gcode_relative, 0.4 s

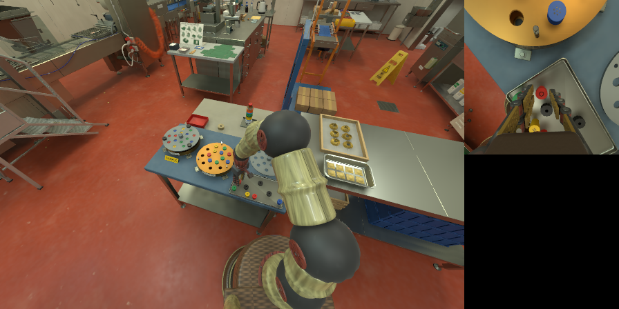R 522 133 896, 1 0 -100, 64 -77 1, 36. Camera 53 192 1761, 61 -2 -79, -2 -100 0

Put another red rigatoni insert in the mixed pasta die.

G91 G1 X-0.4 Y-0.2 Z-1.1 A0.0 B0.0 C0.0 S17.1
